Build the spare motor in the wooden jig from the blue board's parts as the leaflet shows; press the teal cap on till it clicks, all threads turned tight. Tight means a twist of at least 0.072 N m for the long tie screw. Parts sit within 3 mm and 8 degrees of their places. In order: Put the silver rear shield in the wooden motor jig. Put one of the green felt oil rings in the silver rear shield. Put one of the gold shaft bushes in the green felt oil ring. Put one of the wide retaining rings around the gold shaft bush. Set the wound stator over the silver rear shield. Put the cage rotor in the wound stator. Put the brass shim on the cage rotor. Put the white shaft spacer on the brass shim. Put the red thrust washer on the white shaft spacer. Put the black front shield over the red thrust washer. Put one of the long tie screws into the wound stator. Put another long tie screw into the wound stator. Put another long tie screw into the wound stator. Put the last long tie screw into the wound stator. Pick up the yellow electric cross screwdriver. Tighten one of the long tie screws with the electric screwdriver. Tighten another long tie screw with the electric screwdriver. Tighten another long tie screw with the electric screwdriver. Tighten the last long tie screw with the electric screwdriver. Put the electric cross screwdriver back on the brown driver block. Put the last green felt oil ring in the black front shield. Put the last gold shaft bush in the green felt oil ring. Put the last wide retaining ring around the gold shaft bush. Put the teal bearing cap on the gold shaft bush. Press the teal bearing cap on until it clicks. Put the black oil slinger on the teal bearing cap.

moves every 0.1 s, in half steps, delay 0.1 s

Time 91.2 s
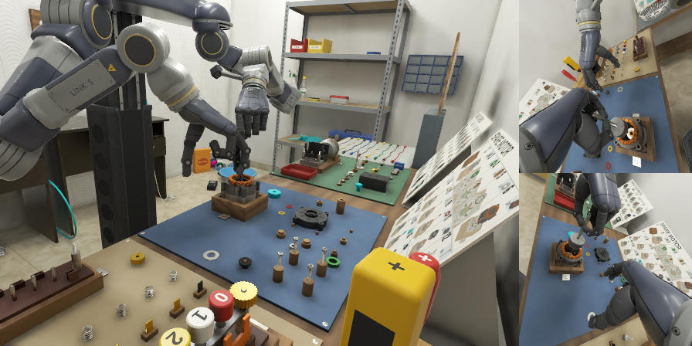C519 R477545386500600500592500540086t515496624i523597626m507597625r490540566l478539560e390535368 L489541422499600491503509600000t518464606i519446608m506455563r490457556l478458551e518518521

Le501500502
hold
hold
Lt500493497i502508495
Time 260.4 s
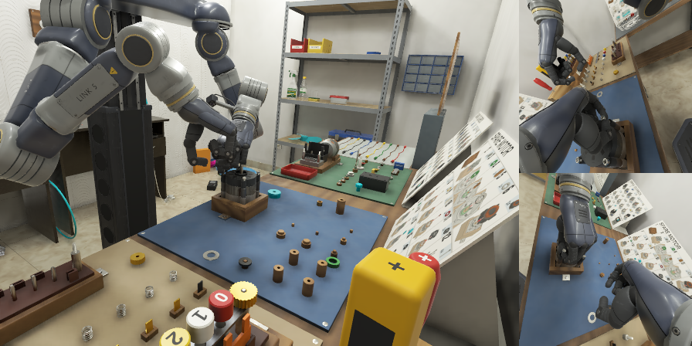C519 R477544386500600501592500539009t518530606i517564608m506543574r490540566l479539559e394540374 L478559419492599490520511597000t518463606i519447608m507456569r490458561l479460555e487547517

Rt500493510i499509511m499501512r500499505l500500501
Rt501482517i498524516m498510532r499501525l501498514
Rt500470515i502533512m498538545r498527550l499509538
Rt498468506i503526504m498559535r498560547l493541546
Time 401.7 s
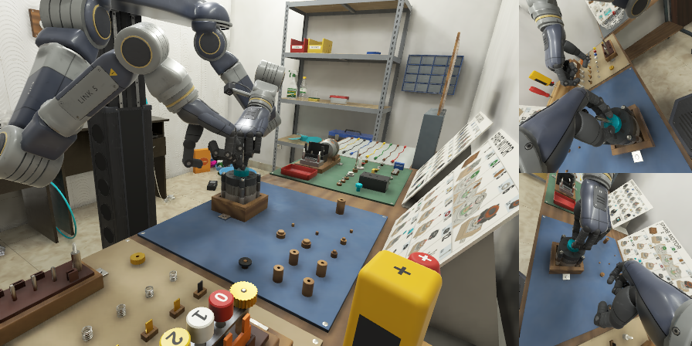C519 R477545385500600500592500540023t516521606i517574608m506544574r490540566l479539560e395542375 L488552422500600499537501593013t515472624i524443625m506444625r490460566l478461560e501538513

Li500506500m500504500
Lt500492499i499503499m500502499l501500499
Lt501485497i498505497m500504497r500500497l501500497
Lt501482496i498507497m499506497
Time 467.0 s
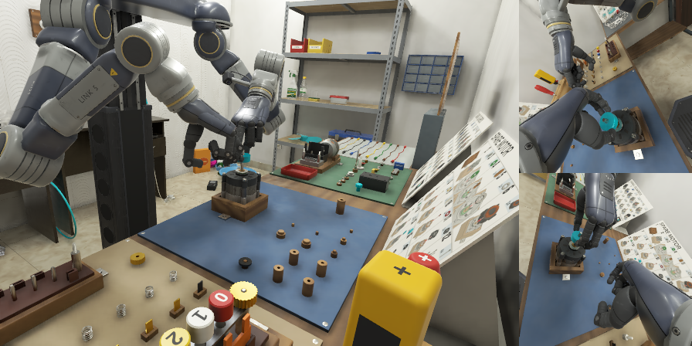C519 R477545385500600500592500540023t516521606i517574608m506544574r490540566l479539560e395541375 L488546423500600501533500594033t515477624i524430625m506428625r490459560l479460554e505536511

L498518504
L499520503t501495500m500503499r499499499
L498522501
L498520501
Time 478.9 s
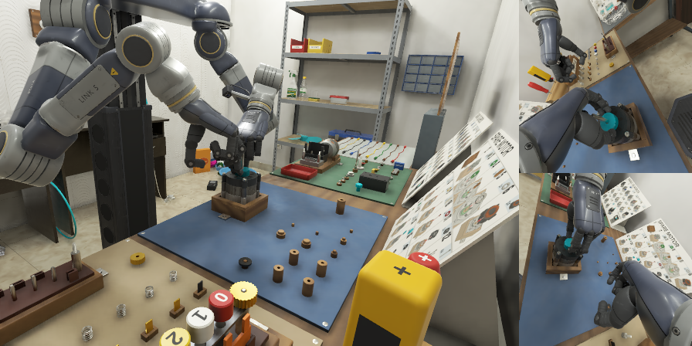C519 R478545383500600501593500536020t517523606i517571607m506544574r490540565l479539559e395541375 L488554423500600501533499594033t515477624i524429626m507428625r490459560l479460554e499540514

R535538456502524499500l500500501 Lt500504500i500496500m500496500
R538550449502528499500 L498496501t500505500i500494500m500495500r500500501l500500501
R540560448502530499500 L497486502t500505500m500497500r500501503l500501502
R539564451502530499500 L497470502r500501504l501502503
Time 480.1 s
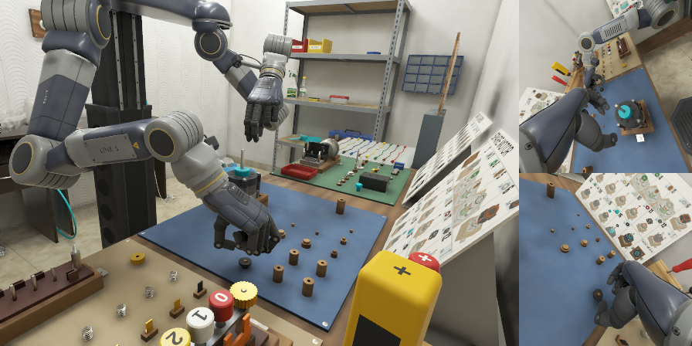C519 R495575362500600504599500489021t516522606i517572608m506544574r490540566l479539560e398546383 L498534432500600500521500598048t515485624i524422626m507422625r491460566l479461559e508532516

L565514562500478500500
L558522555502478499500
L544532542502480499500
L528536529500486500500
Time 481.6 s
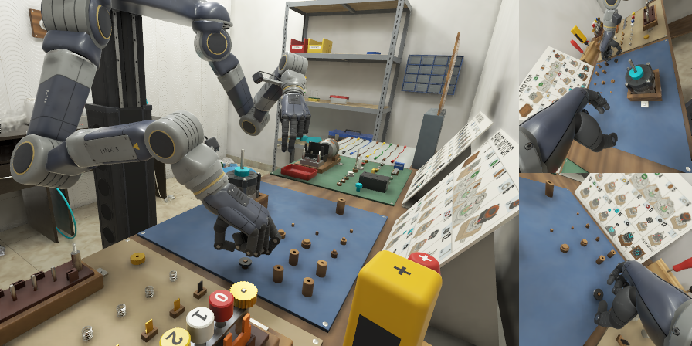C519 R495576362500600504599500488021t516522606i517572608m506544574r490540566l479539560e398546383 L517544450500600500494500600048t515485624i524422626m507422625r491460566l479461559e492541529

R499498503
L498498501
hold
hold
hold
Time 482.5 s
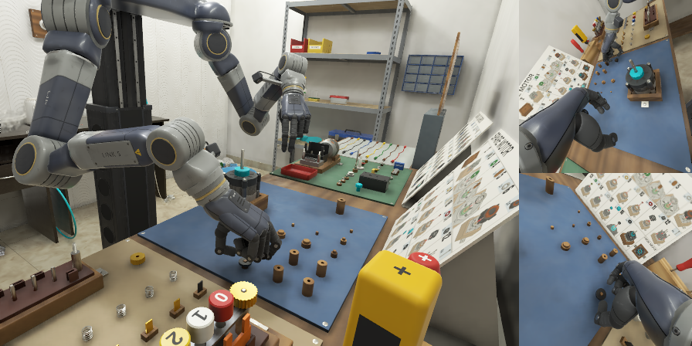C519 R496579362500600504599500489021t516522606i517572608m506544574r490540566l479539560e398547384 L517544450500600500494500600048t515485624i524422626m507422625r491460566l479461559e492541529

R498514501
hold
hold
Rt501504500i501496500
Rt501505500i501495500
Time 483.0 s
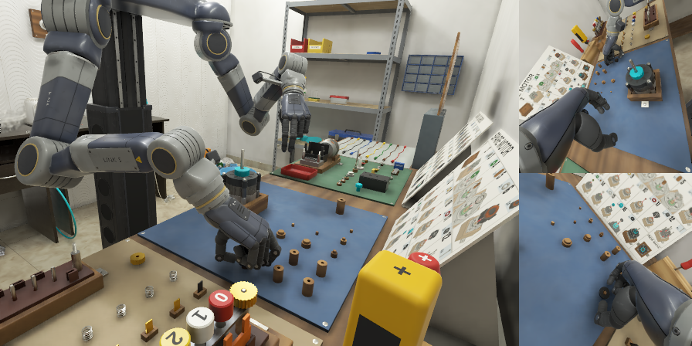C519 R496582362500600504599500488020t516522606i517572608m506544574r490540566l479539560e398547386 L517544450500600500494500600048t515485624i524422626m507422625r491460566l479461559e492541529

Ri501495500
Ri500495500
Rt500501500i500497500
Rt500502500
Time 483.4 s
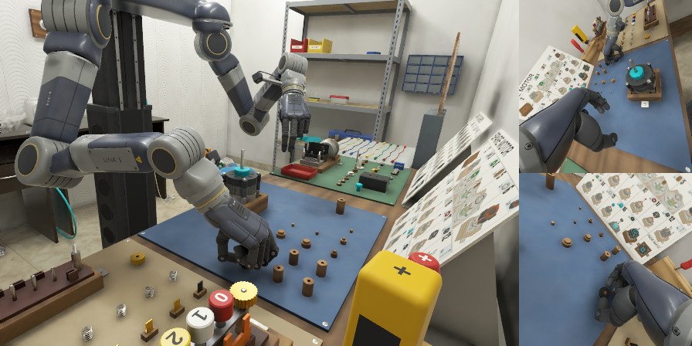C519 R496582362500600504599500488012t517527606i518565608m506544574r490540566l479539560e398547386 L517544450500600500494500600048t515485624i524422626m507422625r491460566l479461559e492541529

Rt500499500
Rt500501499i500497499m500500498r500500498l500500498
Rt500502500i500499500m499500500r500501500l501500500
Ri500498499m500500499r500500499l501500500
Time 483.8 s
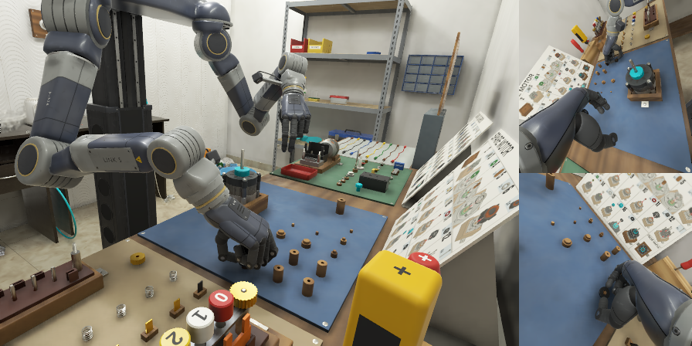C519 R496582362500600504599500488010t517528606i518563607m506544573r490540565l478539559e398547386 L517544450500600500494500600048t515485624i524422626m507422625r491460566l479461559e492541529

Rt500502499i500498499m500500497r500500498l500501498
Rt500503499i500497499r500500497l500500497
Rm500500497r500500497
Rt500502500m500500497r500500497l500501498
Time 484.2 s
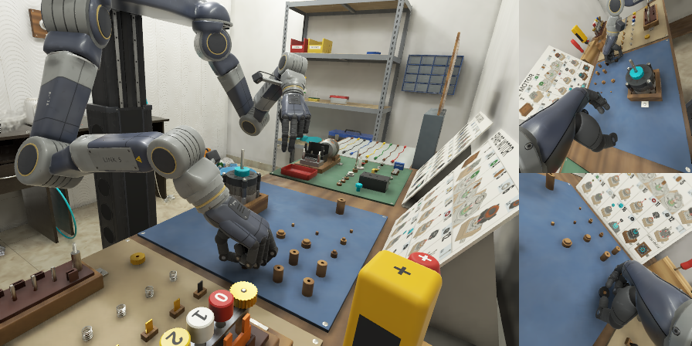C519 R496582362500600504599500488009t517529606i518563607m506544571r490540563l479539557e398547386 L517544450500600500494500600048t515485624i524422626m507422625r491460566l479461559e492541529

Rt500501500i500498500r500501498
Rt500501499m500500499
Rt500502499i500497499
Rm500500499r500500499l500500499
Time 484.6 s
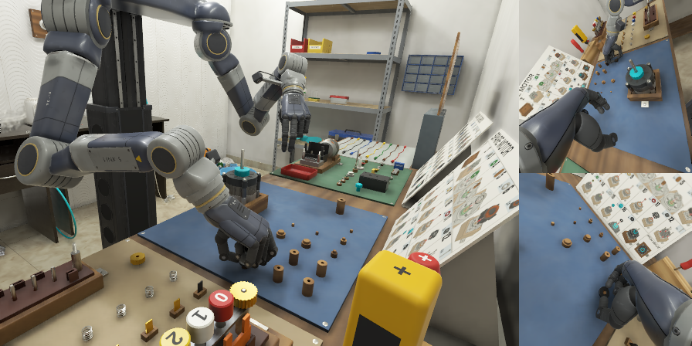C519 R496582362500600504599500488009t517530606i518563608m506544568r490541561l478540555e398547386 L517544450500600500494500600048t515485624i524422626m507422625r491460566l479461559e492541529

R500502500
Rr500501499
R498500501m500500499r500501499
R498498501
R498496501
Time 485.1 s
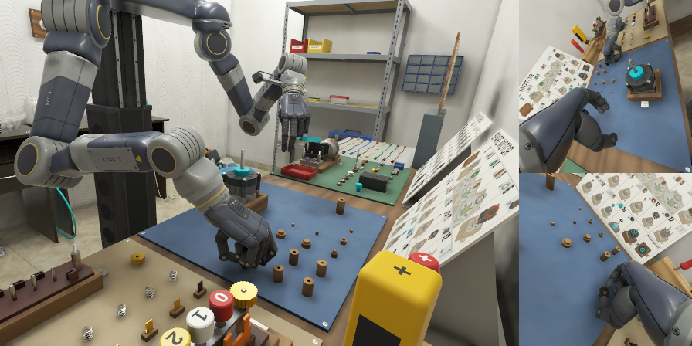C519 R496582362500600504599500488009t517530607i518563608m506544567r490542559l478540554e398547386 L517544450500600500494500600048t515485624i524422626m507422625r491460566l479461559e492541529

R498490501
R498486501
R498486501
hold
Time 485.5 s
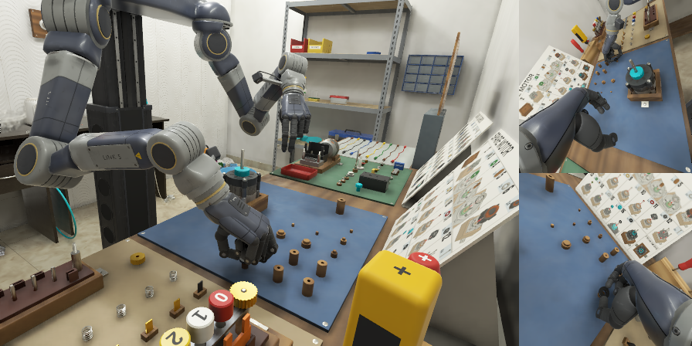C519 R496580362500600504599500488009t517530607i518563608m506544567r490542559l478540554e398547385 L517544450500600500494500600048t515485624i524422626m507422625r491460566l479461559e492541529

R500496500
hold
hold
hold
R497486502500498500500
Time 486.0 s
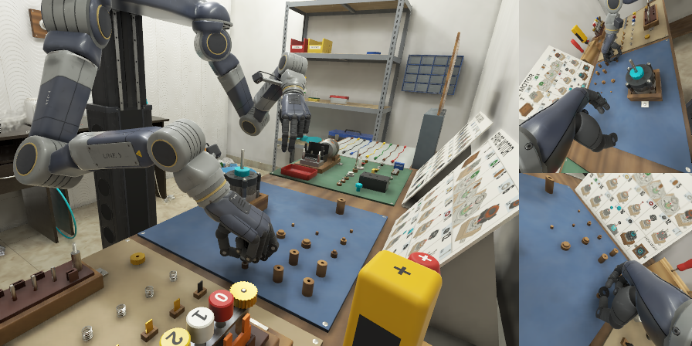C519 R496579362500600504599500488009t517530607i518563608m506544567r490542559l478540554e399547385 L517544450500600500494500600048t515485624i524422626m507422625r491460566l479461559e492541529

R496470508500494500500
R496454519499490498500
R495444535500488500500
R493440556500484500500e505490482
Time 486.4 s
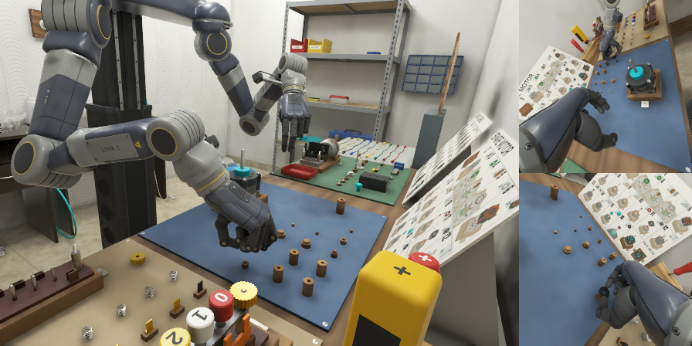C519 R496573364501600503600500493009t517530607i518563608m506544567r490542559l478540554e399546383 L517544450500600500494500600048t515485624i524422626m507422625r491460566l479461559e492541529

R491438572500480500500
R490440580500480500500
R490444587501480502500
R488448588501478502500
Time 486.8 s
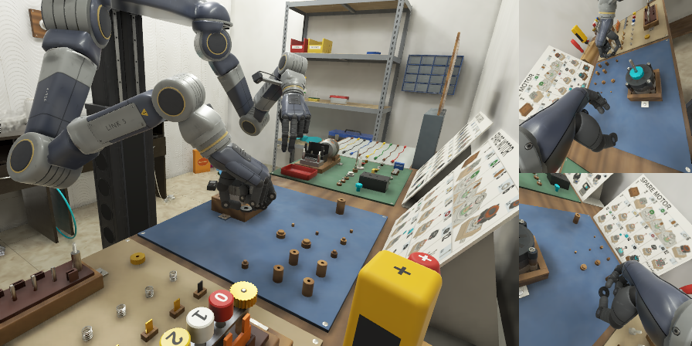C519 R494560378500600503600499506009t517530607i518563608m506544567r490542559l478540554e400545380 L517544450500600500494500600048t515485624i524422626m507422625r491460566l479461559e492541529

R488452591500478500500
R489456593502478499500
R489458593503480501500e535486480
R488462591500480500500e540484480
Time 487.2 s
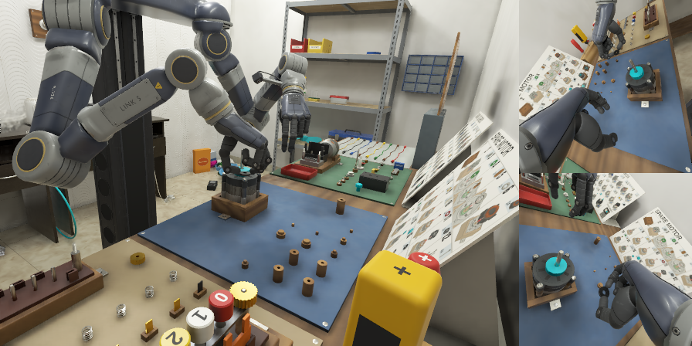C519 R492550398500600503598500522009t517530607i518563608m506544567r490542559l478540554e405543378 L517544450500600500494500600048t515485624i524422626m507422625r491460566l479461559e492541529

R488468588500480500500e542486488
R489476576501484502500e539488493
R492486559501488502500e532492497
R494496541502492499500e517498503
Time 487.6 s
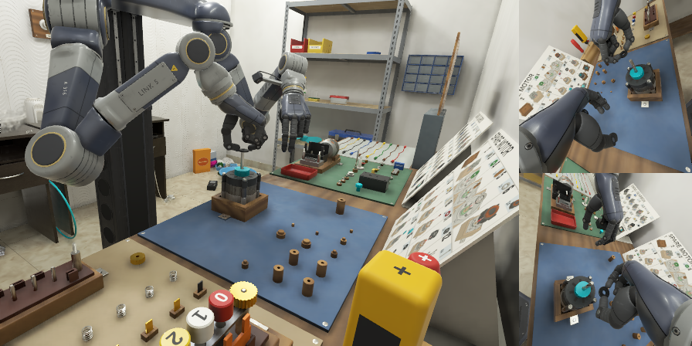C519 R490543416499600503594500535009t517530607i518563608m506544567r490542559l478540554e414540375 L517544450500600500494500600048t515485624i524422626m507422625r491460566l479461559e492541529

R495504525502494499500
hold
hold
hold
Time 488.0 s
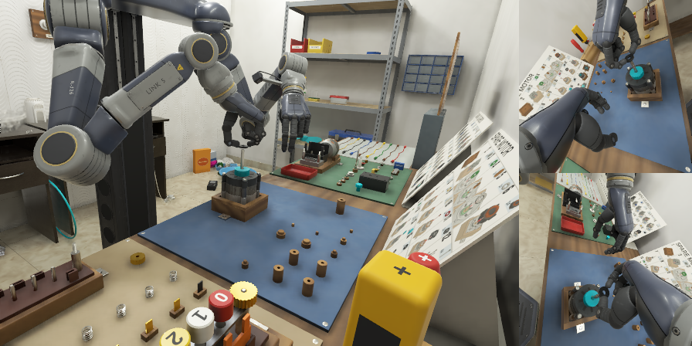C519 R489543422499600503592500540009t517530607i518563608m506544567r490542559l478540554e416540376 L517544450500600500494500600048t515485624i524422626m507422625r491460566l479461559e492541529

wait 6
R497500502
R496502501
R497504499
R497504499
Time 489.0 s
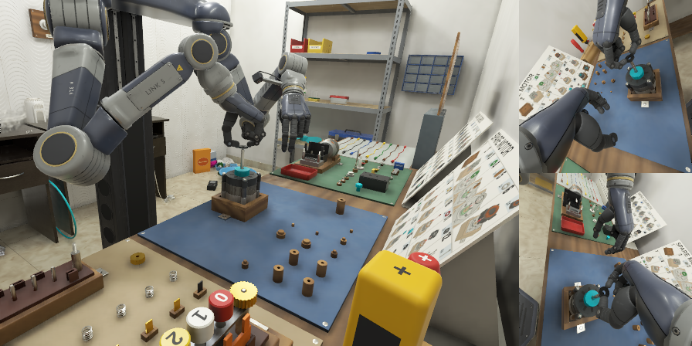C519 R489543422499600504592500540009t517530607i518563608m506544567r490542559l478540554e416540376 L517544450500600500494500600048t515485624i524422626m507422625r491460566l479461559e492541529

R497504499
R498504501
R498506501
R498506501
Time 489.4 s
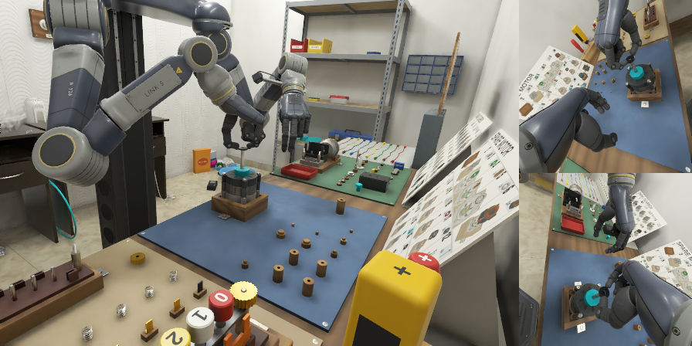C519 R489544422499600504592500540009t517530607i518563608m506544567r490542559l478540554e415541377 L517544450500600500494500600048t515485624i524422626m507422625r491460566l479461559e492541529

R497504499
hold
hold
hold
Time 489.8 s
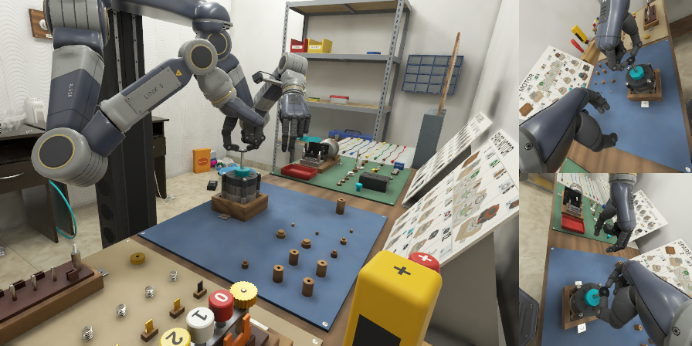C519 R489545422499600504592500540009t517530607i518563608m506544567r490542559l478540554e414542377 L517544450500600500494500600048t515485624i524422626m507422625r491460566l479461559e492541529

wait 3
R498512501
R498526501
R498536501
R498540501
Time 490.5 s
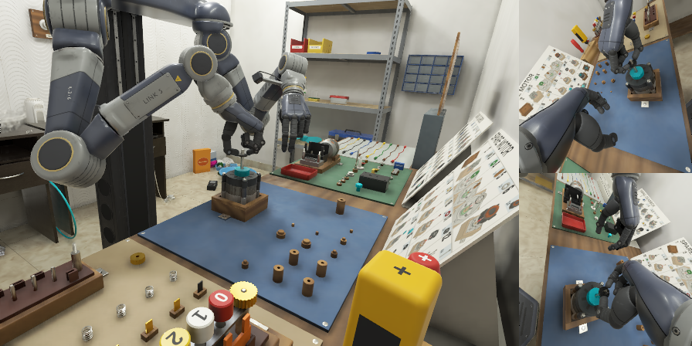C519 R489549422499600504592500540009t517530607i518563608m506544567r490542559l478540554e412543379 L517544450500600500494500600048t515485624i524422626m507422625r491460566l479461559e492541529

R497534502
R497524499
R497512499
hold
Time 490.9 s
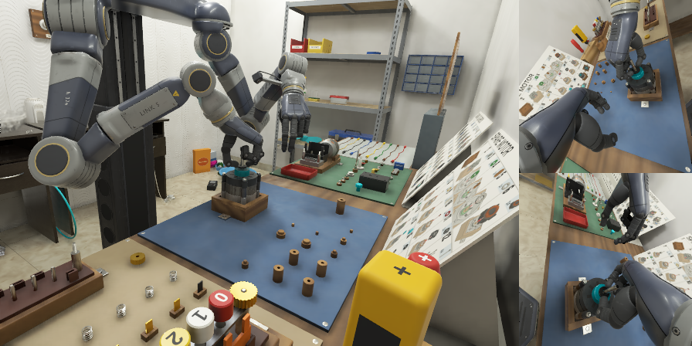C519 R489556422499600504592500540009t517530607i518563608m506544567r490542559l478540554e407546384 L517544450500600500494500600048t515485624i524422626m507422625r491460566l479461559e492541529

hold
hold
Rt500501499i500499500
Rt500499500i500499500
Rt500498500i500502500
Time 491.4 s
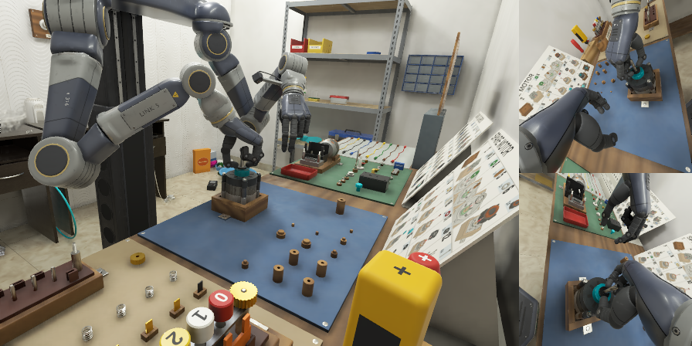C519 R489556422499600504592500540009t517530606i518563608m506544567r490542559l478540554e406547384 L517544450500600500494500600048t515485624i524422626m507422625r491460566l479461559e492541529

Rt500497501i500503500
Rt499496500i499505500
Rt499495500i499506499m500500504r500500502l500499502
Rm500500506r500500503l501499504
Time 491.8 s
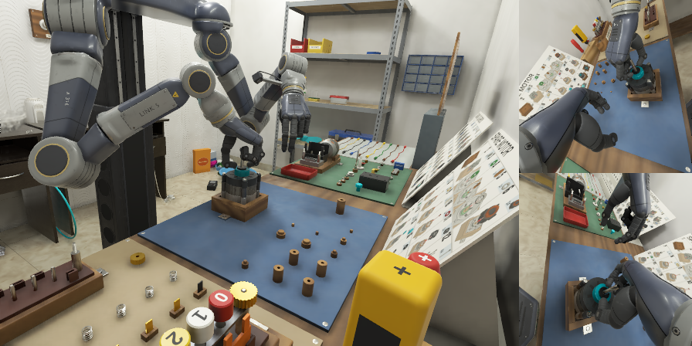C519 R489556422499600504592500540015t517526607i517567608m506544567r490542559l478540554e406547384 L517544450500600500494500600048t515485624i524422626m507422625r491460566l479461559e492541529

Rt500498500i500502500m500500506r500501503
Rr500500502l501499502
Rm500500502r500500502l500500502
hold
Rr500499501l500500501
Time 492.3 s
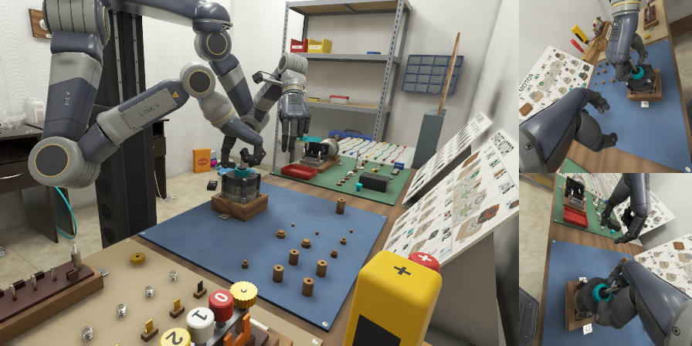C519 R489556422499600504592500540019t517523607i517571608m506544574r490542564l479539559e406547384 L517544450500600500494500600048t515485624i524422626m507422625r491460566l479461559e492541529

Rr500499501
hold
Rr500499501
hold
R498492501
R498478501
R497458499
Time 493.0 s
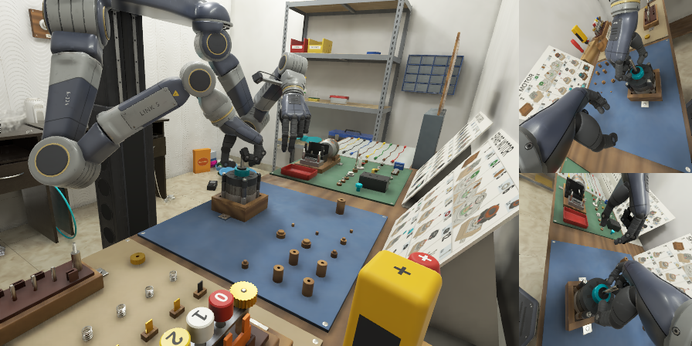C519 R489555422499600504592500540019t517523607i517571608m506544574r490540566l479539560e407547384 L517544450500600500494500600048t515485624i524422626m507422625r491460566l479461559e492541529

R499440498
R493438483
R481448452497500499500e505474462
R472466425e472484471
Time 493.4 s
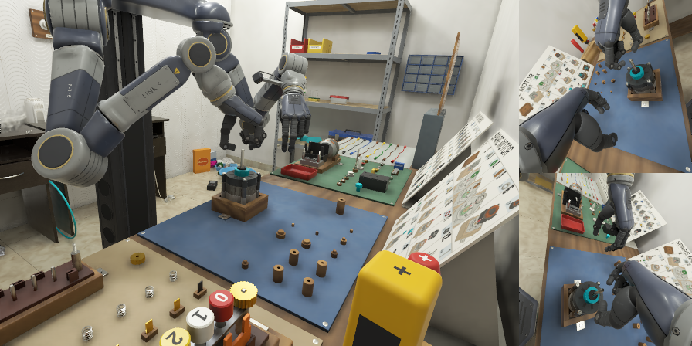C519 R488543419499600503592500540019t517523607i517571608m506544574r490540566l479539560e414542377 L517544450500600500494500600048t515485624i524422626m507422625r491460566l479461559e492541529

R468484408e453496484
R467498406499500498500e446504496
R468506408497500499500
R471510420
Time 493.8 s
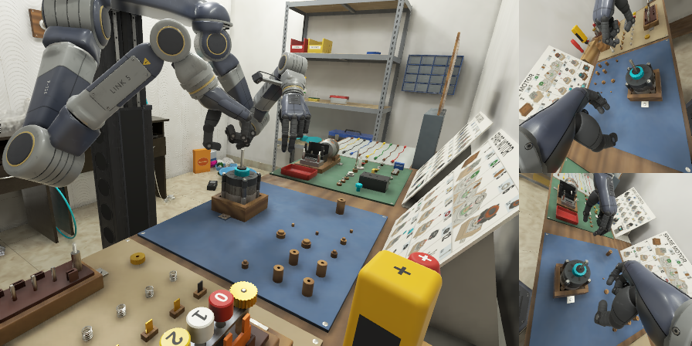C519 R482540400500600502592499539019t517523607i517571608m506544574r490540566l479539560e405540374 L517544450500600500494500600048t515485624i524422626m507422625r491460566l479461559e492541529

R476514434497500499500
R484516453
R491516472
R495512489
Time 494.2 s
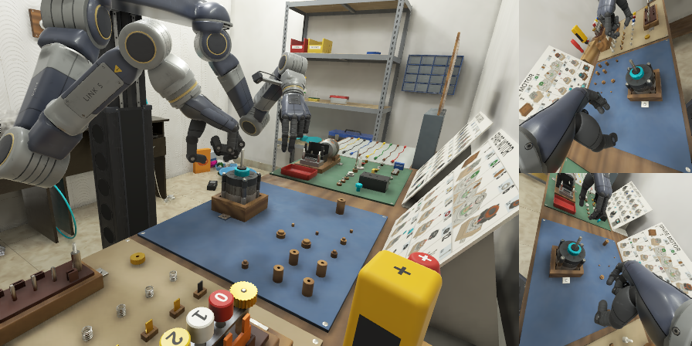C519 R477543387500600501592499540019t517523607i517571608m506544574r490540566l479539560e397542376 L517544450500600500494500600048t515485624i524422626m507422625r491460566l479461559e492541529

hold
R498500501
hold
hold
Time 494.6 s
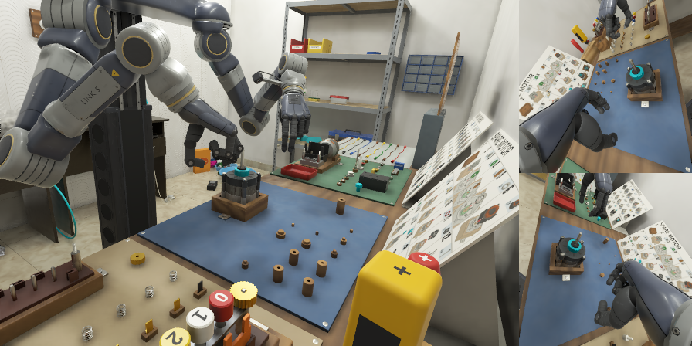C519 R477545386500600501592500539019t517523607i517571608m506544574r490540566l479539560e396543377 L517544450500600500494500600048t515485624i524422626m507422625r491460566l479461559e492541529

hold
hold
hold
hold
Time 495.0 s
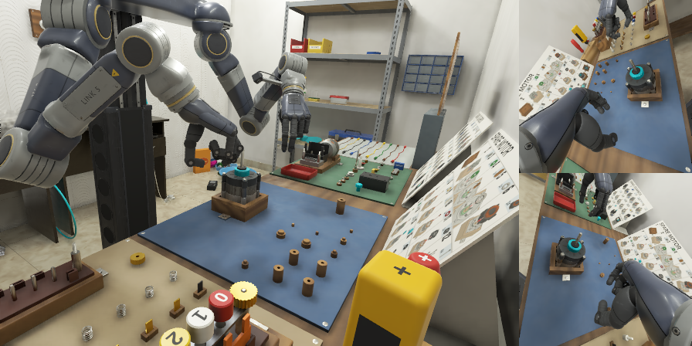C519 R477545386500600501592500540019t517523607i517571608m506544574r490540566l479539560e396543377 L517544450500600500494500600048t515485624i524422626m507422625r491460566l479461559e492541529

hold
hold
hold
hold
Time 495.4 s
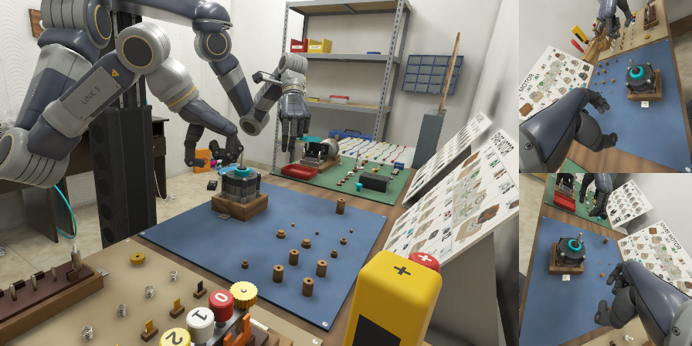C519 R477545386500600501592500540019t517523607i517571608m506544574r490540566l479539560e396543377 L517544450500600500494500600048t515485624i524422626m507422625r491460566l479461559e492541529

done
